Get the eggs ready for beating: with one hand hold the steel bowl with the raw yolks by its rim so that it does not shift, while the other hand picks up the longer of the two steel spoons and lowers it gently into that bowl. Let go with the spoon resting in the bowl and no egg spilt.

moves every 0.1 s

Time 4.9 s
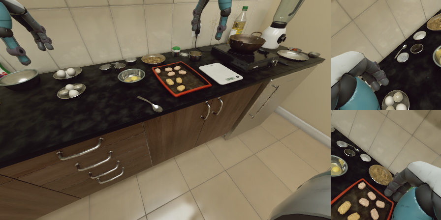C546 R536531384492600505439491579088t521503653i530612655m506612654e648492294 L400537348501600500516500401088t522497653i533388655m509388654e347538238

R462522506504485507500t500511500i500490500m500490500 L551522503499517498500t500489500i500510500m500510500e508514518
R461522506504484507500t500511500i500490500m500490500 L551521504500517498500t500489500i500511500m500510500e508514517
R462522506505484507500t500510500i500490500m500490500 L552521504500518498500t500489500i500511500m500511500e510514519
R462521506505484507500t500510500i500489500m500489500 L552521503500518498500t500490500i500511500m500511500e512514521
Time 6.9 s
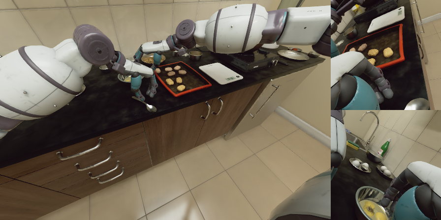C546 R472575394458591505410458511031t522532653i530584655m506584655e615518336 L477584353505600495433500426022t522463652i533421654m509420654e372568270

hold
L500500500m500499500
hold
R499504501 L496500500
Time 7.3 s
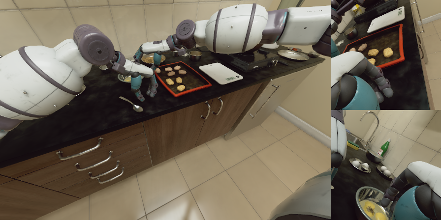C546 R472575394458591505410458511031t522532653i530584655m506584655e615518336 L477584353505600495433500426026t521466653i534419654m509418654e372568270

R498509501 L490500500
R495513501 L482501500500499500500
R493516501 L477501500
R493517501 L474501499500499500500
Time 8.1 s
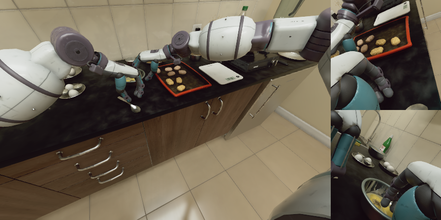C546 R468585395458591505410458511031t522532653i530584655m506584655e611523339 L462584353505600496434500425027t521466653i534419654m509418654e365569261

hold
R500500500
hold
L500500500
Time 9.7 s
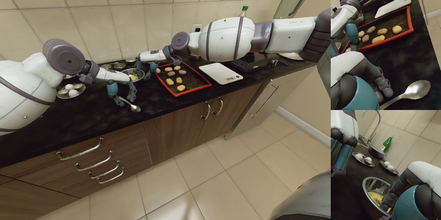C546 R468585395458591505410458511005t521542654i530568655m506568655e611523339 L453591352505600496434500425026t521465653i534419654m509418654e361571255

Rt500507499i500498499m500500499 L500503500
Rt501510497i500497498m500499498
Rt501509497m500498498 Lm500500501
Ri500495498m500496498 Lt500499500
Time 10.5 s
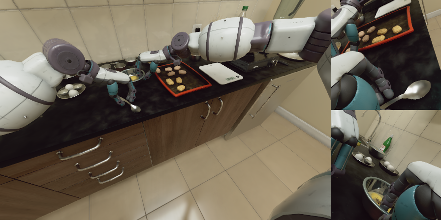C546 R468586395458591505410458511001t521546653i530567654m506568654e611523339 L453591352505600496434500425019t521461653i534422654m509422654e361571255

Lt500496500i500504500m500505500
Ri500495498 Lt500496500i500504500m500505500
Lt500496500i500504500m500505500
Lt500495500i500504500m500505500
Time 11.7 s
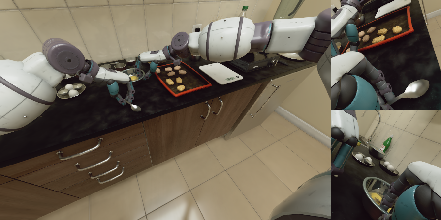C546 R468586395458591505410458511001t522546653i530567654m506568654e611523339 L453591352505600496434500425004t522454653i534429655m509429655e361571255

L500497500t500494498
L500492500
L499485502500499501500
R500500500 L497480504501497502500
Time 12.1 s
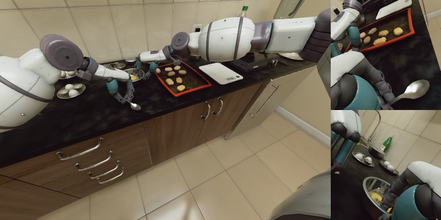C546 R468586395458591505410458511001t522546653i530567654m506568654e611523339 L453588353505600496435500424005t522455653i533430655m509430655e361569256

L493479510502494503500e499482506
L489480515502490504500
L485481519503487506500
L484483522504486507500
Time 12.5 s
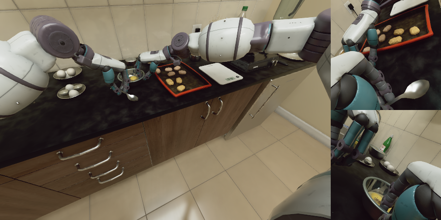C546 R468586395458591505410458511001t522546653i530567654m506568654e611523339 L448579359499600499446498416005t522455653i533430655m509430655e361562259

L484483524504485508500
L485484524504485508500
L486485526504485508500
L488488528504485509500
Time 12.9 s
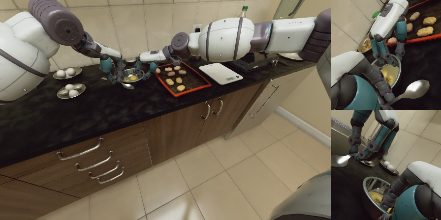C546 R468586395458591505410458511001t522546653i530567654m506568654e611523339 L441573369488599502465498406005t522455653i533430655m509430655e364555265

L491492531503485510500e516480524
L493495534502485510500e520479527
L494496534502485509500
L494496532502486509500
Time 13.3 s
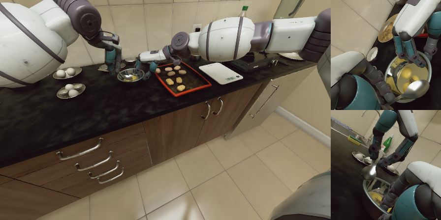C546 R468586395458591505410458511001t522546653i530567654m506568654e611523339 L436569383475597501487497401005t522455653i533430655m509430655e372547275

L495497528501488509500
L496498524501490508500t499494498i500503499m500504498
L497498519502492506500
L497499514502494504500
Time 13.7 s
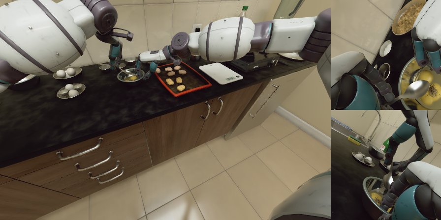C546 R468586395458591505410458511001t522546653i530567654m506568654e611523339 L434568393465594497503498400005t521455653i534430655m509430654e381543283

L498499508501497503500
hold
hold
L500500500
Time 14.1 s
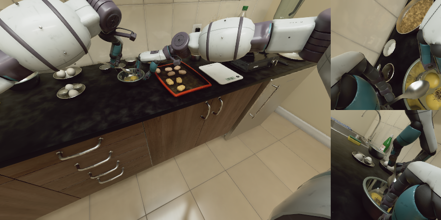C546 R468586395458591505410458511001t522546653i530567654m506568654e611523339 L433568395463593496506499400005t521455653i534430655m509430654e383542285

L500501500
L505505500500499500500
L510509500500499501500
L513512500500499502500e508502506
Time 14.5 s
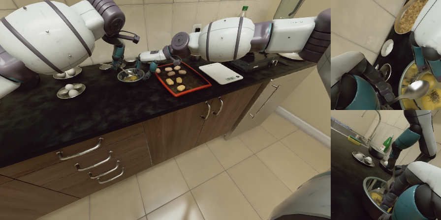C546 R468586395458591505410458511001t522546653i530567654m506568654e611523339 L436571395462593496507499400005t521455653i534430655m509430654e384544286

L514513500500498502500e508502506
L514514500e508504506
R500500500 L512514501
L508512501500500498500
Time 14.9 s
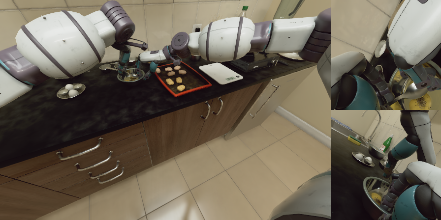C546 R468586395458591505410458511001t522546653i530567654m506568654e611523339 L441576395461592495509499400005t521455653i534430655m509430654e387545288

L505512500500500497500
L502511500500500497500
L501510500500500497500
L501507500
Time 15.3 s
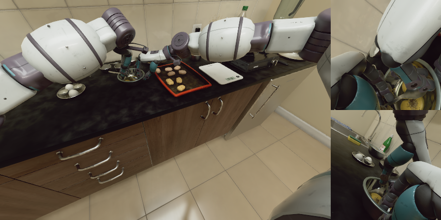C546 R468586395458591505410458511001t522546653i530567654m506568654e611523339 L442581395465594495509498400005t521455653i534430655m509430654e387549288

L500505500
L500503500500500499500
hold
hold
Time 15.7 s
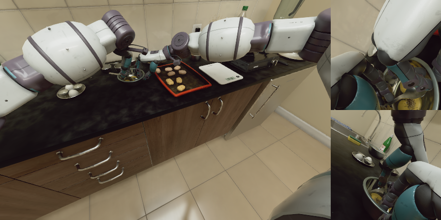C546 R468586395458591505410458511001t522546653i530567654m506568654e611523339 L442582395466594495509498400005t521455653i534430655m509430654e387550288

hold
hold
Lt500496499i500501499m500502499
Rt501510497i499494498m501497499 Lt500499500i500501500m500501500
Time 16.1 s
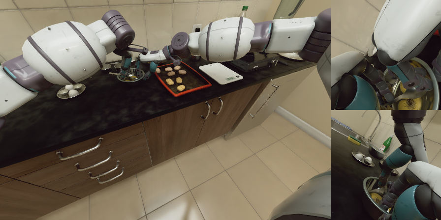C546 R468586395458591505410458511001t522546653i530567654m506568654e611523339 L442582395466594495509498400005t521456653i534430654m509430654e387550287

Lt500501500i500499500m500499500
hold
Lt500501500i500499500m500499500
Lt500501500i500498500m500499500
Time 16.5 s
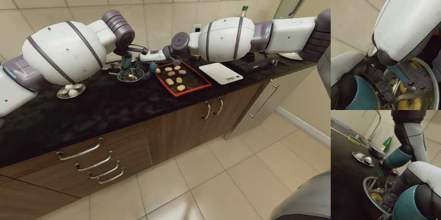C546 R468586395458591505410458511001t522546653i530567654m506568655e611523339 L442582395466594495509498400008t521457653i534429654m509429654e387550287

Lt500504500i500496500m500496500
Li500496500m500495500
Lt500502500i500497500
hold
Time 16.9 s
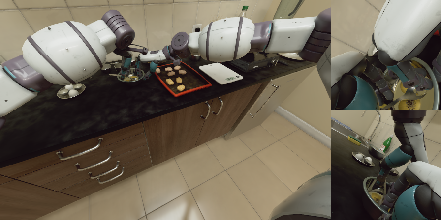C546 R468586395458591505410458511001t522546653i530567654m506568655e611523339 L442582395466594495509498400016t521460653i534424654m509424654e387550287

Li500499500
hold
hold
hold
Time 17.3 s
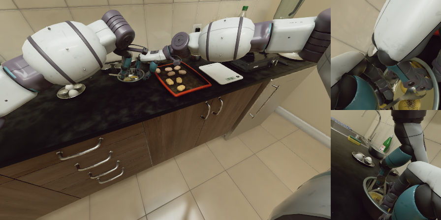C546 R468586395458591505410458511001t522546653i530567654m506568655e611523339 L442582395466594495509498400016t521460653i534424654m509424655e387550287

hold
hold
Rt500506498i500497499m500498499 L500494500
Rt500501500i500499500m500499500 L499488500
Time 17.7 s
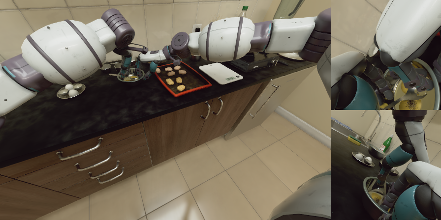C546 R468586395458591505410458511001t522546653i530567654m506568655e611523339 L442580395466594495509498400016t521460653i534424654m509424655e387550288

Rt500499500i500501500m500501500 L497479500e499488500
L494473499e497483499
Rt500499500i500501500m500501500 L484467498e491482494
Rt500499500i500501500m500502500 L473466496e486484490
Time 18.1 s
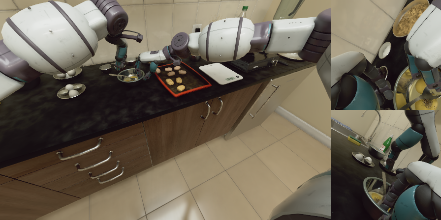C546 R468586395458591505410458511004t521545654i530569655m506570655e611523339 L437569395466594496509498400016t521460653i534424654m509424655e385544287

Rt500496500i500504500m500504500 L467468496500500500500e484484488
R500499500t500493500i500509500m500508500 L469471496
R502495500t500491500i500511500m500510500 L475477497
R505491499 L482482498
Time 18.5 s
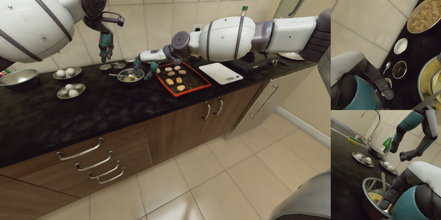C546 R469584395458591505410458511022t521537654i530579654m506579655e611523339 L426557393467594496508498400016t521460653i534424654m509424655e379538282

R508484499 L489490499
R510479499
R512471499e510487492
R514467498e510484491
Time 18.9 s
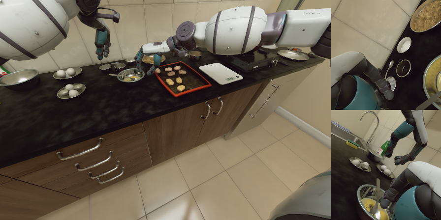C546 R473574394458591505410458511026t521535654i530581654m506581655e615519336 L424556393466594495508498400016t521460653i534424654m509424655e378537281

R513465498e511484490
R512469498e510488491
R510475499e507490493
R508483500
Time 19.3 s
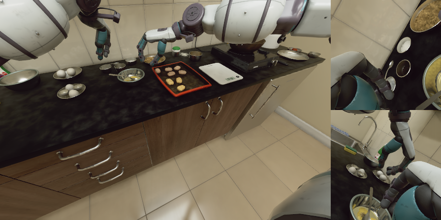C546 R478562393458591505410458511026t521535654i530581654m506581655e619513333 L424556393466594495508498400016t521460653i534424654m509424655e378537282

R504490500
hold
hold
hold
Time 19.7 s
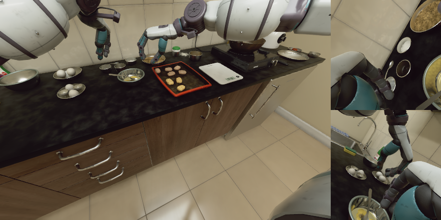C546 R479560393458591505410458511026t521535654i530581654m506581655e620512332 L424555393466594495508498400016t521460653i534424654m509424655e378537282

hold
hold
hold
hold
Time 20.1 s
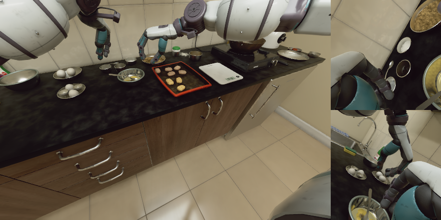C546 R479561393458591505410458511026t521535654i530581654m506581655e620512332 L424556393466594495508498400016t521460653i534424654m509424655e378537282

hold
hold
hold
hold
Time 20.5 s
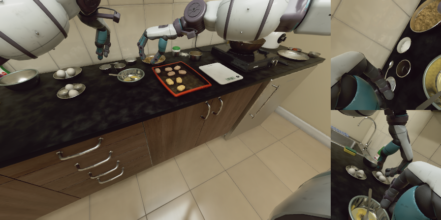C546 R479561393458591505410458511026t521535654i530581654m506581655e620512332 L424556393466594495508498400016t521460653i534424654m509424655e378537282

hold
hold
hold
hold
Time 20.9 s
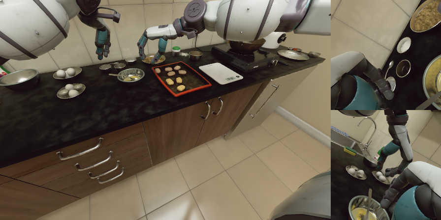C546 R479561393458591505410458511026t521535654i530581654m506581655e620512332 L424556393466594495508498400016t521460653i534424654m509424655e378537282

done
